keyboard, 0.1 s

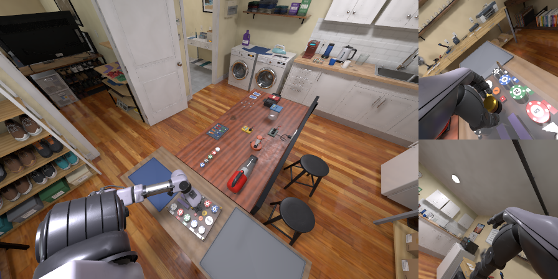R 263 570 -213, 76 47 45, 41 -88 24, 96, tips 15 -12 123, 26 105 124, 5 106 125, -16 106 122, -40 102 103. L -95 882 260, -1 100 0, -74 -1 67, 43, tips 15 -18 124, 23 -76 125, 5 -76 125, -11 -40 65, -27 -37 59. Base. Head 59 48. Camera 998, 0 74 67, 100 0 0

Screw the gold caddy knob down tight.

L> q11 x1 ring 0 0 1
